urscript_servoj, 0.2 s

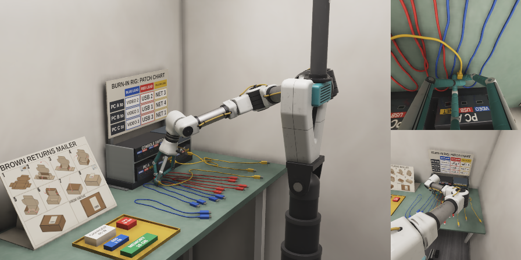R joints 73 34 -95 88 62 -63 1, 700 -138 12, 29 7 -96, 47 86 21, 16, tips 0 21 186, 6 19 200, 0 -3 196. Torso joints 417. Base. Camera -510 1583 781, 50 -83 -25, -86 -51 0
servoj([1.2668, 0.5907, -1.6552, 1.5283, 1.0817, -1.0913, 0.0167])
rq_move(231)
set_thumb([0.000, 0.021, 0.186])
set_index([0.006, 0.019, 0.200])
set_middle([0.000, -0.003, 0.196])
set_torso([0.417])
set_base([0.000, 0.000, 0.0000])

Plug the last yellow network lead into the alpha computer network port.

servoj([1.2736, 0.5922, -1.6549, 1.5382, 1.0832, -1.0986, 0.0233])
rq_move(233)
set_index([-0.002, 0.004, 0.196])
set_middle([0.001, 0.004, 0.196])
set_base([0.000, 0.000, 0.0001])
